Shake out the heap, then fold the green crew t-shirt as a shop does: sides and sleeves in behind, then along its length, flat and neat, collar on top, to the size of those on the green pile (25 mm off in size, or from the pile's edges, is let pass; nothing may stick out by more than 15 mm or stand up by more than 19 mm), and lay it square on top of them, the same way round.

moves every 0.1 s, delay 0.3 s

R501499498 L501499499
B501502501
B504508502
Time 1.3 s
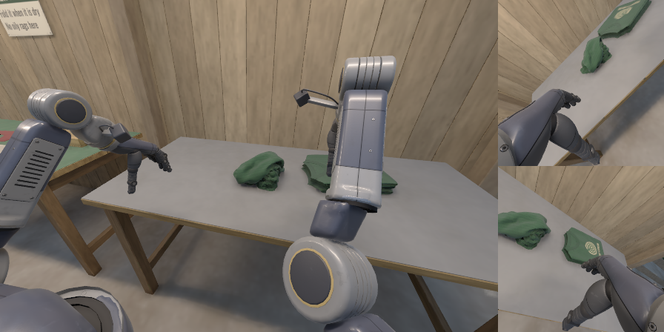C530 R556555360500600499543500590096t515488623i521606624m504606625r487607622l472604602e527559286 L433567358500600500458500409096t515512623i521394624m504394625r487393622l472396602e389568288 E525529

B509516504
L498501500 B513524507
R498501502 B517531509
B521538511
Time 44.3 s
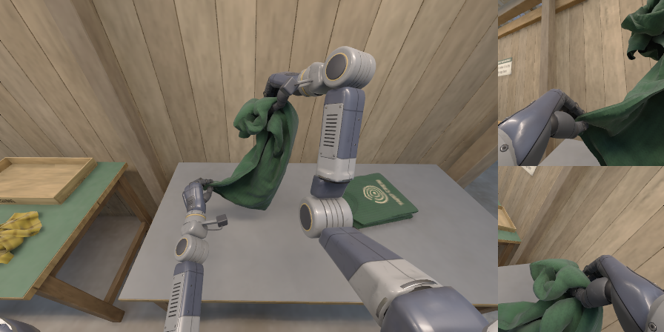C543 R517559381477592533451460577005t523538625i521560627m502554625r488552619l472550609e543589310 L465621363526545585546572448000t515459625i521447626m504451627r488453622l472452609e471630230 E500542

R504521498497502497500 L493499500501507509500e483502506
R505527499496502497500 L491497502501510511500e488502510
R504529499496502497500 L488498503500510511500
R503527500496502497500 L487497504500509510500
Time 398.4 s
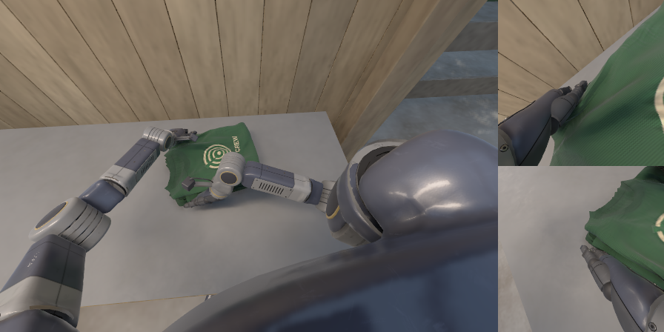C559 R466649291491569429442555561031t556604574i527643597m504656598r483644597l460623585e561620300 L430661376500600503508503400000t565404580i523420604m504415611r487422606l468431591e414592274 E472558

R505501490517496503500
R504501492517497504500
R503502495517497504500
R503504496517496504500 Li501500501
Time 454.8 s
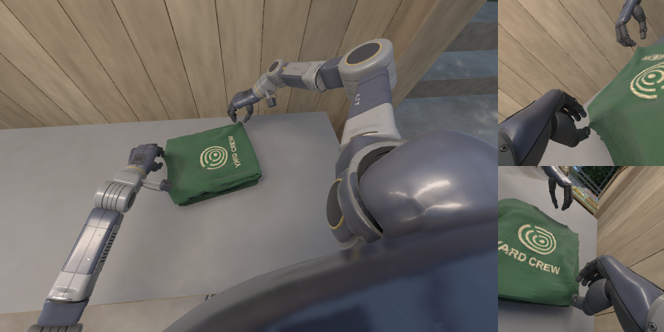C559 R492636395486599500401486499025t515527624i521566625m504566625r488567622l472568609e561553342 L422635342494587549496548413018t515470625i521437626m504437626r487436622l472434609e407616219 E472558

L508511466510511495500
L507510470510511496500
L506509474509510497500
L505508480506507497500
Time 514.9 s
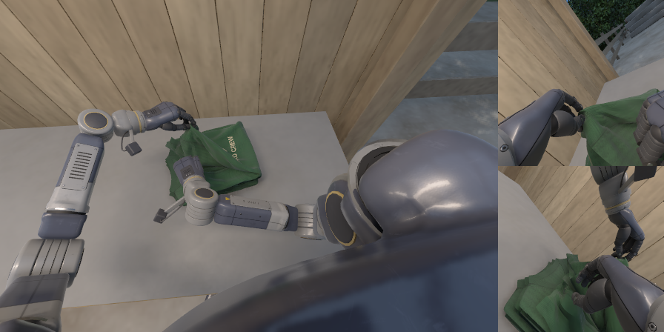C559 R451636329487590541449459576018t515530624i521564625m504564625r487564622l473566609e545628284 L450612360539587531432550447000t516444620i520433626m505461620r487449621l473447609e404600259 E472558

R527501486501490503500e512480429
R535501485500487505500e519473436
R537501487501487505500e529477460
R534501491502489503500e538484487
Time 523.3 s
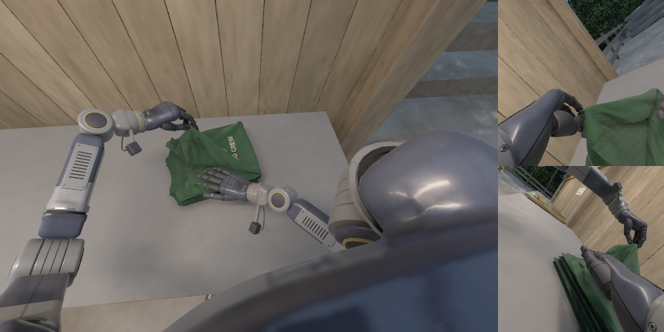C559 R479651316457589518418454533028t555604574i526640601m504653602r483646597l460623585e582614249 L450612360539587531432550447000t516444620i520433626m505461620r487449621l473447609e404600259 E472558

Ri500499500
Ri501503496
hold
hold
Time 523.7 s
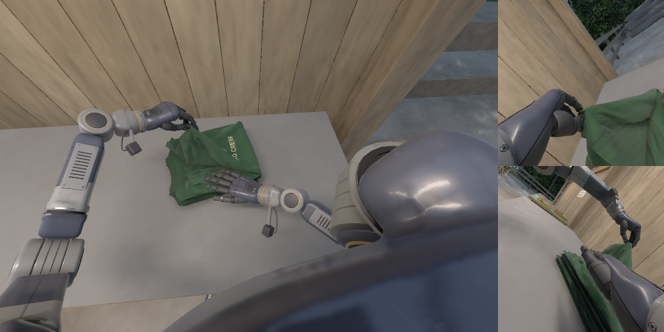C559 R485651314457588517418453532029t555604574i526641600m504653602r483645598l460623585e588609249 L450612360539587531432550447000t516444620i520433626m505461620r487449621l473447609e403600259 E472558

Ri500503496
R500500498
Ri500499500
Ri500503496
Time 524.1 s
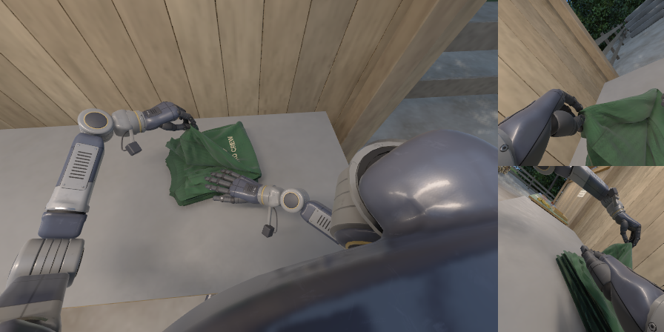C559 R485651314457589517417454532029t555604574i527641600m504653602r483645597l460623585e588609249 L450612360539587531432550447000t516444620i520433626m505461620r487449621l473447609e404600259 E472558

hold
hold
R505500497 L499500496499499500500
R510499496500499500500 L498501493499498500500
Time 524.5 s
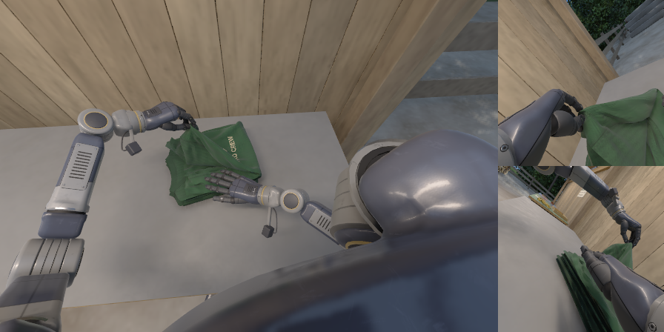C559 R485651314457589517417454532028t555604574i526640602m504653602r483645597l460623585e588609249 L450612360539587531432550447000t516444620i520433626m505461620r487449621l473447609e404600259 E472558

R516498494500498500500i500499500 L496502489500496501500e495505487
R521498493500498500500i501503496 L495503486500494501500e494507482
R524498492500498500500 L494504484500492501500
R525499492 L494507481499492502500
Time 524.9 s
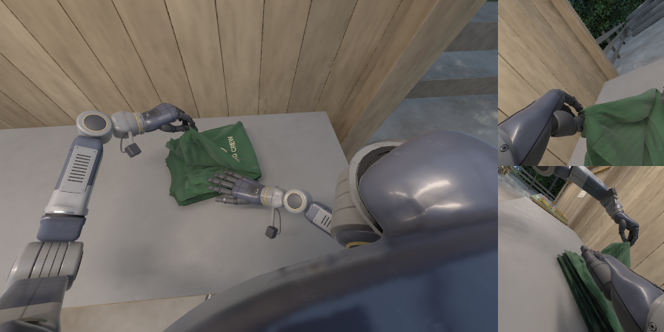C559 R488651313457589516417454531028t555604574i526641600m504653602r483645597l460623585e590607249 L450612358538587531433549445000t516444620i520433626m505461620r487449621l473447609e403601257 E472558

R525499492500498500500i500503496 L493507480499492502500
R524498492500498500500i500499500 L493508480499492502500
R524498492500498500500i500503496 L494509479499492502500
R522499493500498500500e500488484 L495510478498492502500
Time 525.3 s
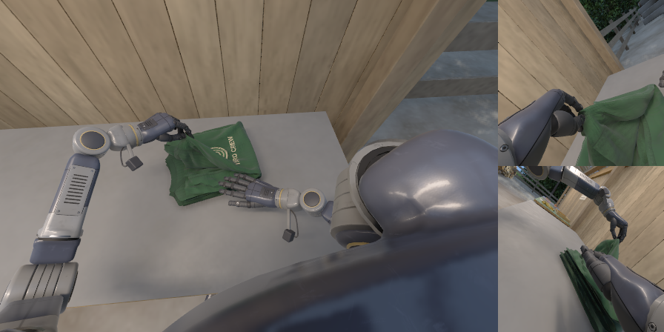C559 R499650310456589515416454529029t555604574i527641600m504653602r483645597l460623585e598598247 L446615351532588534438547437000t516444620i520433626m505461620r487449621l473447609e401605248 E472558

R518500494e501490489 L495511479498492502500
R512499496500499500500 L495511481498492502500
R506499498i500499500 L497510484498492503500
Ri500503497 L499509487498492503500
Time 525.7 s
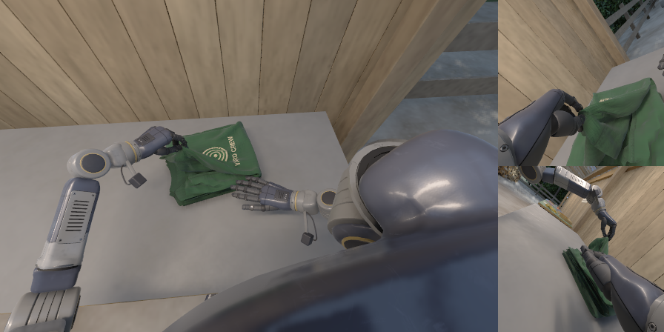C559 R508649307455588514416453527028t555604574i526641601m504653602r483645597l460623585e598592239 L443619342525590536446544429000t516444620i520433626m505461620r487449621l473447609e403612237 E472558

L500508489497493503500
L500508490497493503500
Ri500500499 L500508491497493504500
Ri500500499 L500507491497492504500e509505493
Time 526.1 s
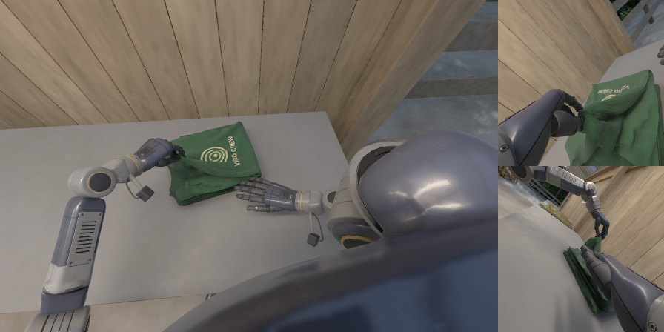C559 R511649306455588514416453526028t555604574i526641601m504653602r483645597l460623585e598590237 L442624336517592536454540421000t516444620i520433626m505461620r487449621l473447609e408617228 E472558

Ri500500499 L500507492497492503500e509505493
Ri501503496 L500507493498493503500e511506494
L501507493497493503500
L500507493497492503500
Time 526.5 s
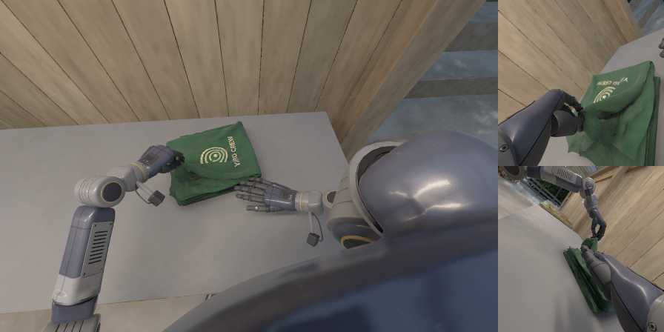C559 R511649306455588514416453526028t555604574i526640601m504653602r483645597l460623585e598590237 L441628332508594534461534414000t516444620i520433626m505461620r487449621l473447609e413620225 E472558

L500507493498492503500
Ri500503496 L500507492497492504500
L500507492497493504500
L500509493497493503500
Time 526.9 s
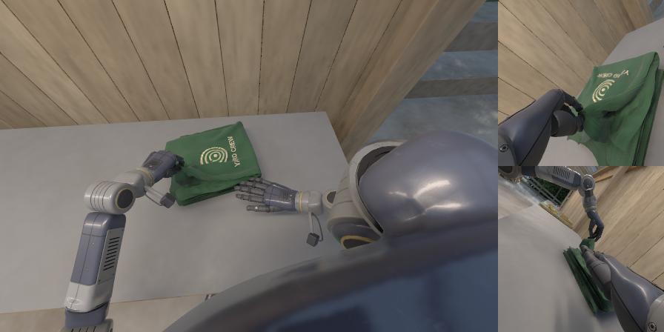C559 R511649306455588514416453526028t555604574i527640601m504653602r483645597l460623585e598590237 L441631330500595530470529409000t516444620i520433626m505461620r487449621l473447609e418623223 E472558

L499509493497492502500
L499509493497492502500
L499509493497492502500
L499509493497492502500
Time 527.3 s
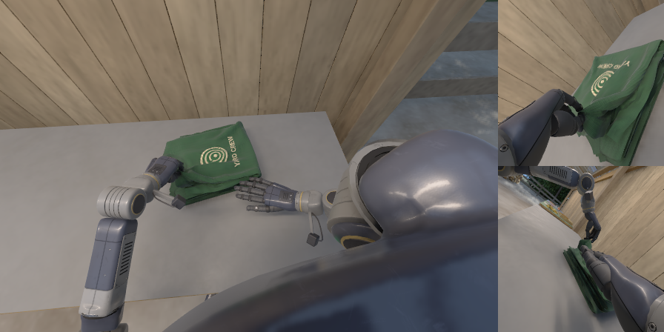C559 R511649306455588514416453526028t555604574i526640601m504653602r483645597l460623585e598590237 L440635327492596525480523405000t516444620i520433626m505461620r487449621l473447609e425625221 E472558

L500510493497493503500
L500510493497493503500
L499509494497493502500
L499507495497494502500
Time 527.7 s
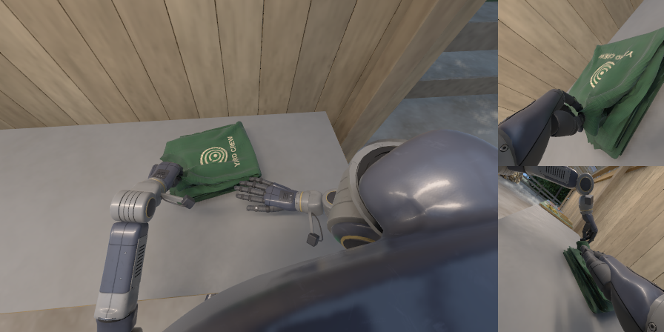C559 R511649306455588514416453526028t555604574i526641601m504653602r483645597l460623585e598590237 L440639324487597520491519402000t516444620i520433626m505461620r487449621l473447609e432627219 E472558

L499505496498495501500
L499504497499497501500
hold
hold
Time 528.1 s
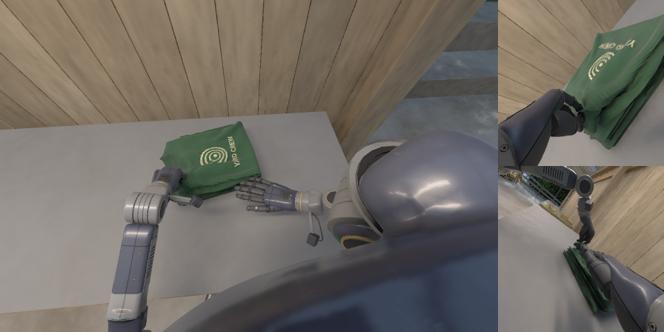C559 R511649306455588514416453526028t555604574i526641601m504653602r483645597l460623585e598590237 L439643321482597514500514401000t516444620i520433626m505461620r487449621l473447609e437628218 E472558

L499500499
hold
Ri500499500
Ri500503496
L500500498500499500500
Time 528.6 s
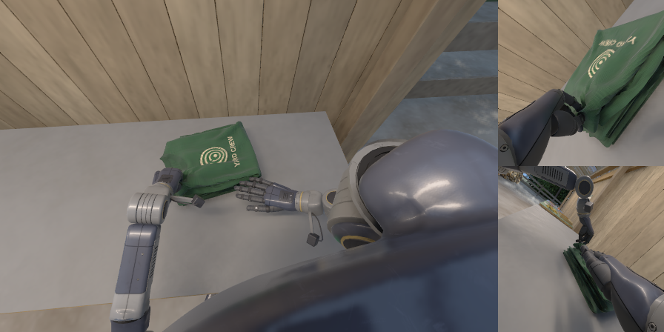C559 R511649306455588514416453526028t555604574i526641601m504653602r483645597l460623585e598590237 L439644321481597513502513401000t516444620i520433626m505461620r487449621l473447609e439628218 E472558

L501501496
L501502495499498500500
L501502494499498501500
L501502494499498501500
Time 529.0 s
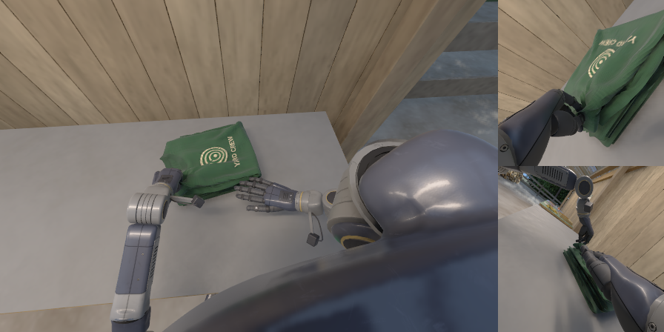C559 R511649306455588514416453526028t555604574i526640601m504653602r483645597l460623585e598590237 L439644321481597513502513401000t516444620i520433626m505461620r487449621l473447609e439628218 E472558

Ri500499500 L501502494499498500500
Ri501503496 L501502494499498501500
L500502493499498501500
L500502494499498500500e516499497
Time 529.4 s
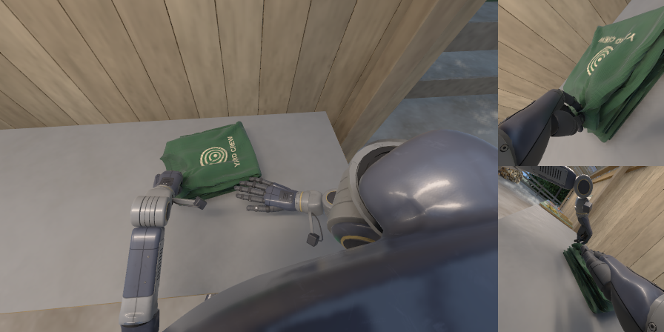C559 R511649306455588514416453526028t555604574i526641601m504653602r483645597l460623585e598590237 L439645319480597511505512401000t516444620i520433626m505461620r487449621l473447609e445629216 E472558

L500502496e507500498
Le503500499
Ri500499500
Ri500503496
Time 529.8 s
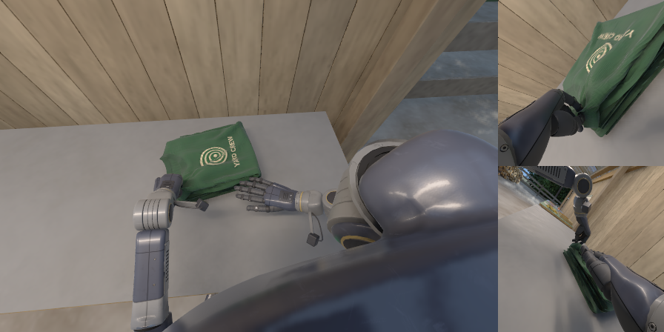C559 R511649306455588514416453526028t555604574i527641601m504653602r483645597l460623585e598590237 L439646316479597509508510401000t516444620i520433626m505461620r487449621l473447609e454629215 E472558

hold
hold
hold
Ri500499500
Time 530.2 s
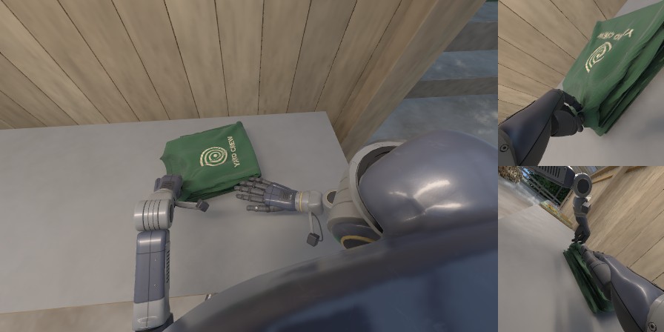C559 R511649306455588514416453526028t555604574i526639602m504653602r483645597l460623585e598590237 L440647316479597508508510401000t516444620i520433626m505461620r487449621l473447609e455629214 E472558

Ri500503496 L499500499
hold
hold
L499501501
